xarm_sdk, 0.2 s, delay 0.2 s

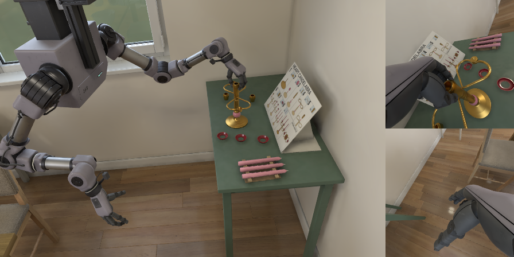R 242 -297 70, 36 55 -75, 26 -83 -49, 96, tips 15 -12 123, 26 105 124, 5 106 125, -16 106 122, -40 102 103. L 612 400 232, 0 0 -100, -92 39 0, 28, tips 15 -24 124, 22 -68 125, 5 -66 125, -12 -43 55, -28 -40 51. Base. Camera 785 -926 1033, -25 74 -62, 97 23 -10
right.set_servo_cartesian([241.8, -296.6, 69.9, -147.2, -26.2, 1.4])
right.set_gripper_position(850)
right.move_thumb(15.0, -12.1, 123.1)
right.move_index(25.9, 105.4, 124.4)
right.move_middle(5.0, 106.4, 125.3)
right.move_ring(-16.1, 106.2, 121.7)
right.move_little(-39.7, 102.0, 103.2)
left.set_servo_cartesian([611.6, 399.6, 231.9, 179.7, 0.1, -113.0])
left.set_gripper_position(245)
left.move_thumb(15.0, -24.5, 123.8)
left.move_index(22.4, -67.9, 124.8)
left.move_middle(5.0, -66.4, 124.6)
left.move_ring(-11.8, -43.0, 55.4)
left.move_little(-27.6, -39.7, 50.9)
base.move(0.0, 0.0, 0.0)

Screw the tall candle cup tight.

right.set_servo_cartesian([242.0, -296.8, 70.1, -147.3, -26.3, 1.4])
right.move_thumb(15.0, -12.0, 123.1)
right.move_ring(-16.1, 106.2, 121.8)
left.set_servo_cartesian([611.6, 399.4, 228.7, 179.3, -0.1, -128.3])
left.set_gripper_position(115)
left.move_thumb(18.1, -58.3, 110.9)
left.move_index(21.4, -51.8, 119.8)
left.move_middle(5.0, -51.4, 119.1)
left.move_ring(-11.6, -42.6, 55.6)
left.move_little(-27.4, -39.8, 50.9)
base.move(0.1, 0.0, 0.0)
